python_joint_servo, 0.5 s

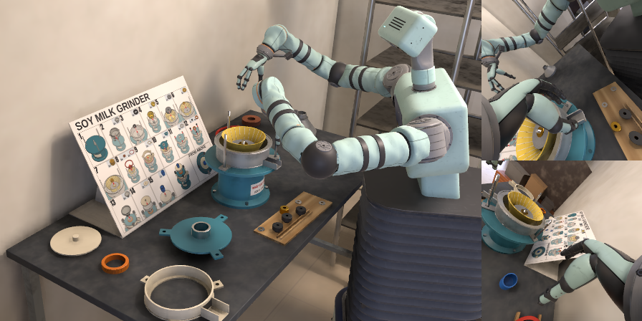R joints 62 62 -11 86 -122 97 128, 613 -294 282, 10 10 -99, 66 74 14, 80, tips 13 -8 104, 18 84 106, 3 87 105. L joints 88 53 -53 99 141 -91 -10, 482 56 252, -5 2 -100, 21 98 0, 43, tips 13 -12 104, 20 -68 105, 5 -68 105. Torso joints 153. Base. Camera 439 1610 978, 9 -88 -46, -99 -13 5
right.servo_j([1.084, 1.082, -0.200, 1.502, -2.131, 1.695, 2.241])
right.gripper.move(0.080)
right.move_thumb(0.013, -0.008, 0.104)
right.move_index(0.018, 0.084, 0.106)
right.move_middle(0.003, 0.087, 0.105)
left.servo_j([1.541, 0.921, -0.923, 1.719, 2.456, -1.597, -0.179])
left.gripper.move(0.043)
left.move_thumb(0.013, -0.012, 0.104)
left.move_index(0.020, -0.068, 0.105)
left.move_middle(0.005, -0.068, 0.105)
torso.move(0.153)
base.move(0.000, 0.000, 0.000)

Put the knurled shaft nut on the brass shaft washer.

right.servo_j([1.088, 1.086, -0.182, 1.399, -2.119, 1.658, 2.193])
right.move_index(0.018, 0.086, 0.105)
left.servo_j([1.229, 0.916, -0.920, 1.847, 2.222, -1.482, -0.420])
left.gripper.move(0.037)
left.move_thumb(0.013, -0.013, 0.104)
left.move_index(0.020, -0.065, 0.105)
left.move_middle(0.005, -0.065, 0.105)
